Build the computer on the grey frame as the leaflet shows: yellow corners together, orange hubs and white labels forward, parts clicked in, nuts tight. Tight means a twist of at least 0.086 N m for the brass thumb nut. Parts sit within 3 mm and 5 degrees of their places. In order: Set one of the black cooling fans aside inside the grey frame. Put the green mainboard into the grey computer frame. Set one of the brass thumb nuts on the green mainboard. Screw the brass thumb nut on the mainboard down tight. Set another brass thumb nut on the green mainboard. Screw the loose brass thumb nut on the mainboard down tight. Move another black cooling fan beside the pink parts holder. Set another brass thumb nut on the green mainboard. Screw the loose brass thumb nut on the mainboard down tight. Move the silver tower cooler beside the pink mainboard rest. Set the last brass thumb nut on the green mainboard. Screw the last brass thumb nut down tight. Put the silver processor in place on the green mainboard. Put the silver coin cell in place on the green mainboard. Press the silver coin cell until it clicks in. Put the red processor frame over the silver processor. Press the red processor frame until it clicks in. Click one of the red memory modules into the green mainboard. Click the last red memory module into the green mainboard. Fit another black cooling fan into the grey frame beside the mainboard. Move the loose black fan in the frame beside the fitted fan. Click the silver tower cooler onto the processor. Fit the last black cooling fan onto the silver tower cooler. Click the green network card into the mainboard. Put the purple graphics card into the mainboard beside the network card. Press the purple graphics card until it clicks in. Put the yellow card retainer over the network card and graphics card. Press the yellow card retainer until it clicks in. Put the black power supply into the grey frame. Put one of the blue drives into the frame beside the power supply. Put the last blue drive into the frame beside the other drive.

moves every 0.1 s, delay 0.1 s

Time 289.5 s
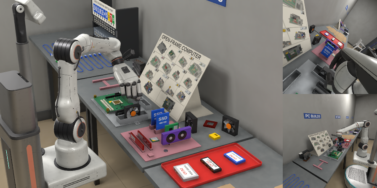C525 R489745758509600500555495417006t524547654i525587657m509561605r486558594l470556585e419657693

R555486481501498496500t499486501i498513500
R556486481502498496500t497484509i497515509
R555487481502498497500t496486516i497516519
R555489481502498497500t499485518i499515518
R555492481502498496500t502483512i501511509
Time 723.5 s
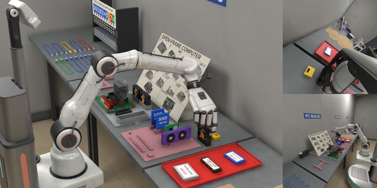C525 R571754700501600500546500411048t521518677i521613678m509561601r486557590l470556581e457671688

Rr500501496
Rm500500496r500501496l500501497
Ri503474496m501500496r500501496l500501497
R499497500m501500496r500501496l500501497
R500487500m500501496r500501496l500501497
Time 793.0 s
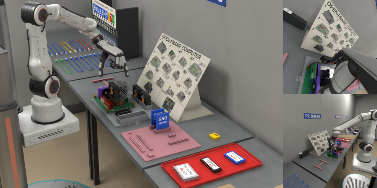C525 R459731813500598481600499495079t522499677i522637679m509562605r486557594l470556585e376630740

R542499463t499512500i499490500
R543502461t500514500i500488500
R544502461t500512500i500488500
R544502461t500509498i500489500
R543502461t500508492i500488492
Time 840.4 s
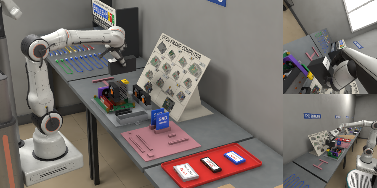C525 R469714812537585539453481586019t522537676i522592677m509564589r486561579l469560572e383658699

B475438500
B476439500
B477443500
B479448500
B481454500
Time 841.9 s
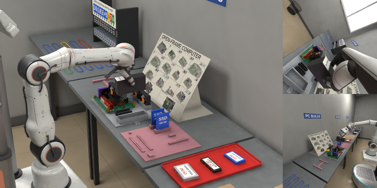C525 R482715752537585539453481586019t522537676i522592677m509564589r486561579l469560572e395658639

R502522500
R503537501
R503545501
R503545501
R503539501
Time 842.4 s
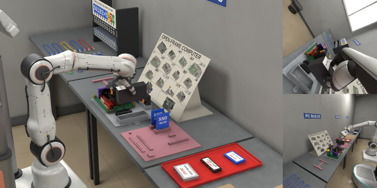C525 R483730753537585539453481586019t522537676i522592677m509564589r486561579l469560572e398657641

R501526500
R500516498
R499505498
hold
R499496499
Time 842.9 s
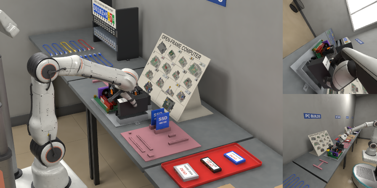C525 R484745753537585539453481586019t522537676i522592677m509564589r486561579l469560572e403658644

hold
hold
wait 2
R500496499
hold
hold
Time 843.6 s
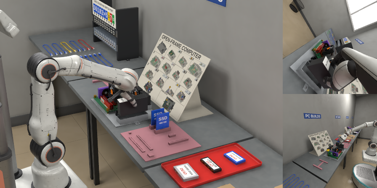C525 R484744753537585539453481586019t522537676i522592677m509564589r486561579l469560572e403658644

R499497499
hold
R499498499499499500500
R499499497497497500500
R499500496496496500500
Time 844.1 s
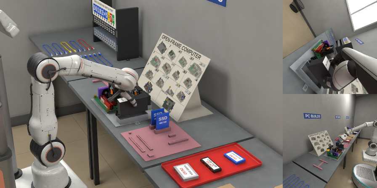C525 R484744753536585538452482586019t522537676i522592677m509564589r486561579l469560572e403658644

R499501496496496500500
R499500497
R499499498499499501500
hold
hold
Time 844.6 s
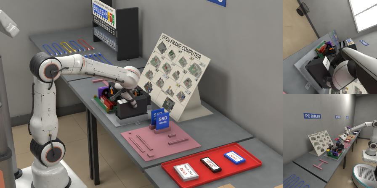C525 R484746752534587535448486584019t522537676i522592677m509564589r486561579l469560572e405658646

hold
R499497499501500498500
R498498499502499496500
R497500498502499496500
R498502498501500497500
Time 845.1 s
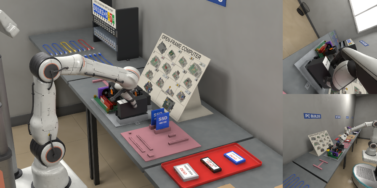C525 R484746752536586537447486584019t522537676i522592677m509564589r486561579l469560572e404658646

R498502498
R497501498
R497499498500500501500t504544483i506464486
R498500498500500502500
R500501499499500502500
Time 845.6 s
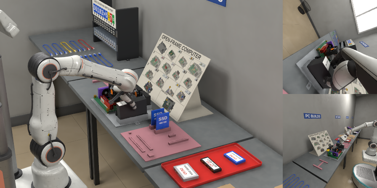C525 R483748752538585537447487584019t522537676i523593677m509564589r486561579l469560572e404658645

R501503499498500503500
R501503499
R501503499
R501502499500499500500
R500502499
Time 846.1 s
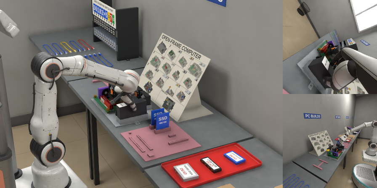C525 R484751752535587536448486584019t523538676i525593678m509564589r486561579l469560572e406658647

R500503499
R500503499
R499503499
R499502499
R499503499
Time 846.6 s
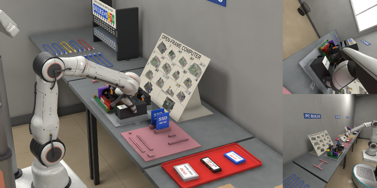C525 R484753752534587536448486584019t523538676i525593678m509564589r486561579l469560572e407658648

R499503499500499500500
R499503499
hold
R499497499
hold
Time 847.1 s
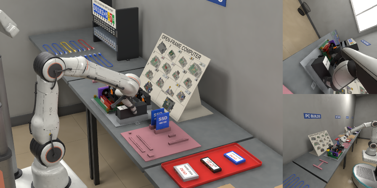C525 R484755752534587536447486584019t523538676i525593678m509564589r486561579l469560572e408658648

hold
R499498499
Rt504544483i503463485
hold
R499500499t502525493i501479494
Rt499502500i499498500
Rt499499500i499501500
Ri500502500
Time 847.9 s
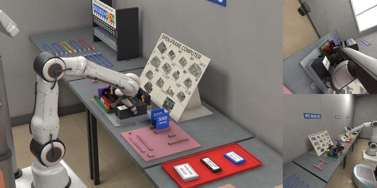C525 R484754752534587536447486584022t524535677i525594678m509564589r486561579l469560572e408658648

R499499500t500500499i501502500
Rt500499499i501502500
Rt499494499i499507500m500499505r500499502l500499502
Rt498495500i497506500m500499508r500497509l501497507
Rt498497501m500499508r500498506l501498505
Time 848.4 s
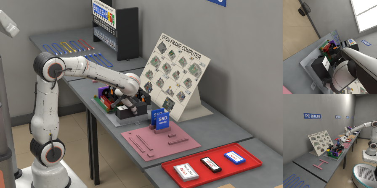C525 R484754753534587536447486584030t523530676i525600678m509563592r486560581l468559573e408658648

Rt499501501i498501500m500500509r500496506l501498507
Rm500500508r500497505l501499506
Rt500502500i499500500m500499506
Ri499500500m500500503r500500503
Rm500500502r500501502l501500501
Rr500501502
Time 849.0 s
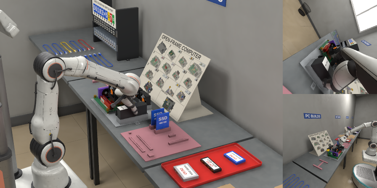C525 R484754753534587536447486584030t522530677i522602678m509562605r486556592l470556584e408658648

Rr500501502
R500498499
R500488499500501500500
R502477498500503501500t500499500i500502500
R507472496499512504500t500493500i500507500
R513474493498522507500t500487500i500512500
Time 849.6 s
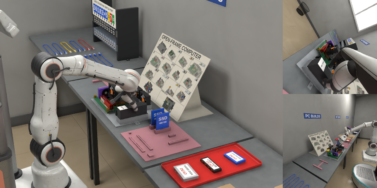C525 R485748752534588534451486586031t522530677i522603678m509562606r486557594l470556584e406658647

R515477492497526508500t500485500i500514500
R515480493497526508500
R516481493497526507500
R516483492498525506500
R517484492499525506500
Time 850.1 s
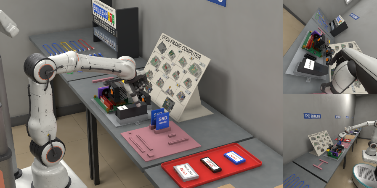C525 R493737747531594513499487599055t522514677i522619678m509562606r486557594l470556584e400657643

R517486492499524507500
R519488491499525507500
R521491489500527507500
R523493488500529508500
R525496486501531508500
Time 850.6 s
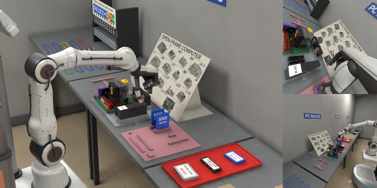C525 R503731741519598500548491587055t522514677i522619678m509562606r486557594l470556584e401657643

R527500485502531508500
R526502485503530508500
R523504486502526506500
R516504489501519504500
R510502493501511502500
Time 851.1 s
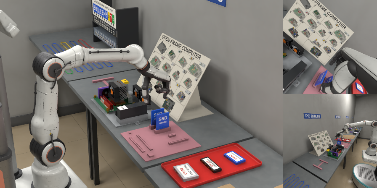C525 R515732734502600500586498550055t522514677i522619678m509562606r486557594l470556584e407658648

R504501497500505500500
hold
hold
hold
hold
R500509499500499500500
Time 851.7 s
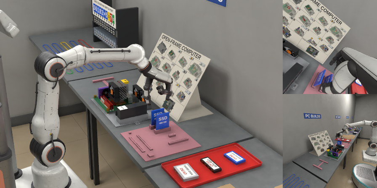C525 R517732734501600501590499544055t522514677i522619678m509562606r486557594l470556584e409658649

R500520499
R500528499500499501500
R499528499
R499523499
R499516499
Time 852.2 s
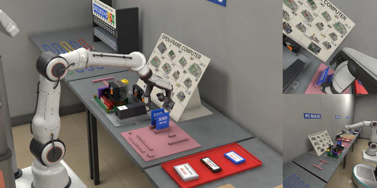C525 R517743734500600500589500545055t522514677i522619678m509562606r486557594l470556584e410659651

R499507499
hold
hold
R500499499t500506500i500498500
Rt500508500i500496500
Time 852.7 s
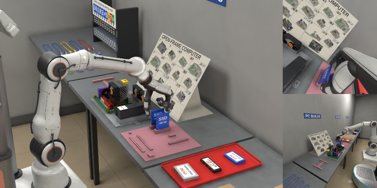C525 R517748734500600500589500545055t522514677i522619678m509562606r486557594l470556584e411659651

Ri500495500
Rt500504500i500495500
Rt500503500i500495500
Rt500503500i500495500
Rt500499500i500495500
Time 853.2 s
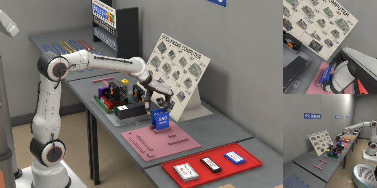C525 R517748734500600500589500545043t522522677i522611678m509562606r486557594l470556584e411659651

Rt500504499m500500499
Rt501512498i501490498m500500496r500501497l500500497
Rt501520497i502484497m500499495r500500496
Ri502482497m500500495r500500496l501501496
Rt501520497i502481497m500500495r500500496l501501496
Ri501481497m500500496r500500496
